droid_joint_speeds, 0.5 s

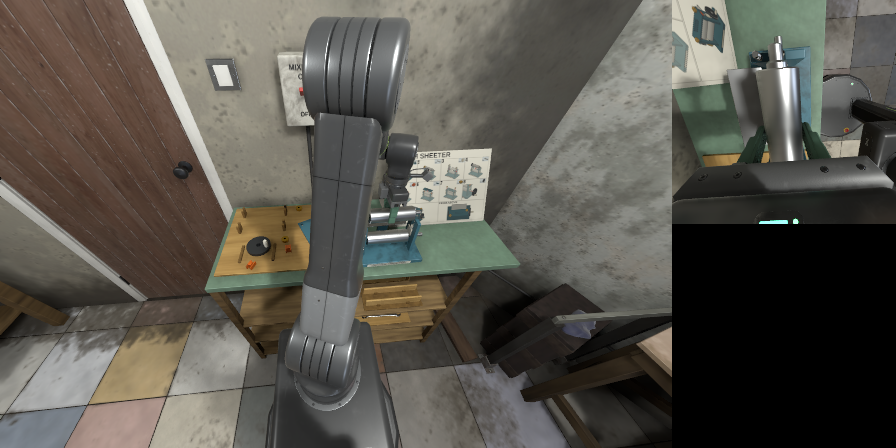R joints 23 27 91 0 62 -114, 446 -234 190, 0 0 -100, -100 -2 0, 49. Torso joints 459. Base. Head -5 44. Camera -87 -9 684, 71 -7 -70, -9 -100 0

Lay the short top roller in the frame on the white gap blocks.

[0.00, 0.08, 0.08, 0.00, -0.16, 0.00, 0.65, 0.000, 0.000, 0.000, 0.000, 0.00, 0.00]
